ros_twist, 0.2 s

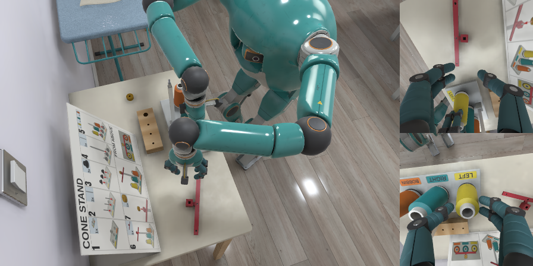R 479 123 121, 0 0 -100, 39 92 0, 46, tips 0 -32 145, 12 31 146, -12 31 147. L 595 239 130, -1 1 -100, 75 -66 -1, 41, tips 0 30 145, 12 -29 147, -12 -29 147. Base. Camera 784 523 964, -31 -38 -87, -79 61 2

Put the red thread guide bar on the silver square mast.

right_twist: {linear: {x: -0.010, y: -0.054, z: 0.206}, angular: {x: 0.03, y: -0.08, z: 0.00}}
right_gripper: {position: 0.047}
right_thumb: {thumb_x: 0.000, thumb_y: 0.000, thumb_z: 0.000}
right_index: {index_x: 0.000, index_y: 0.000, index_z: 0.000}
right_middle: {middle_x: 0.000, middle_y: 0.000, middle_z: 0.000}
left_twist: {linear: {x: 0.018, y: 0.021, z: -0.030}, angular: {x: 0.00, y: 0.00, z: -0.65}}
left_gripper: {position: 0.035}
left_thumb: {thumb_x: 0.000, thumb_y: 0.003, thumb_z: 0.000}
left_index: {index_x: 0.000, index_y: 0.001, index_z: 0.000}
left_middle: {middle_x: 0.000, middle_y: 0.002, middle_z: 0.000}
cmd_vel: {linear: {x: 0.000, y: 0.000}, angular: {z: 0.00}}
